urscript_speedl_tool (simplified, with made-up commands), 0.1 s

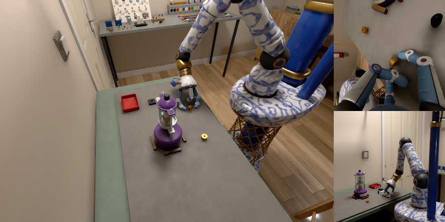R 105 529 569, 15 71 -69, -16 71 69, 46, tips 0 28 102, 28 16 147, -28 17 146. Base. Camera 567, -2 70 71, 100 2 0

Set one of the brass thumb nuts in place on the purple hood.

speedl(in_tool([0.000, 0.000, 0.000, 0.00, 0.00, 0.00]), a=5)
rq_move(179)
set_thumb([0.000, 0.000, 0.000])
set_index([0.000, 0.000, 0.010])
set_middle([0.032, -0.002, 0.007])
set_base([0.000, 0.000, 0.00])
